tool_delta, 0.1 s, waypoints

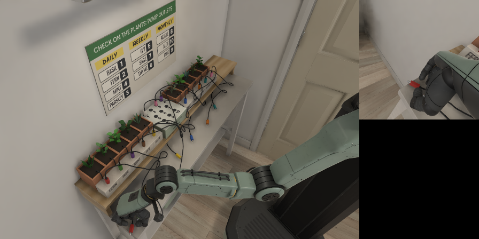R -167 870 309, -1 98 -21, -100 0 6, 12, tips 22 34 129, 23 79 131, 8 52 89, -14 48 80. Base. Camera 884, 0 72 70, 100 0 0

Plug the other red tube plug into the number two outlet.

R499502507500499499501t500499500i500500500m500500500r500501500 B500500500
